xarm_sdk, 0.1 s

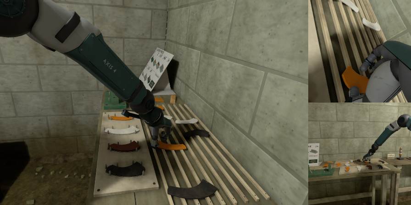R 425 -562 17, -7 -7 -100, 63 -77 1, 22, tips 17 20 107, 18 71 107, 7 44 66. Base. Camera -138 -394 425, 90 -21 -38, -20 -98 5
arm.set_servo_cartesian([425.4, -562.0, 17.3, 179.5, 5.4, 39.2])
arm.set_gripper_position(197)
arm.move_thumb(16.9, 20.3, 106.9)
arm.move_index(17.5, 70.8, 107.4)
arm.move_middle(6.7, 44.5, 66.4)
base.move(0.0, 0.0, 0.0)

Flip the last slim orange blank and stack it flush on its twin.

arm.set_servo_cartesian([425.4, -561.1, 36.1, 179.5, 5.5, 39.3])
arm.set_gripper_position(217)
arm.move_thumb(16.0, 19.4, 106.9)
arm.move_index(16.7, 73.4, 107.4)
arm.move_middle(6.7, 43.5, 71.4)
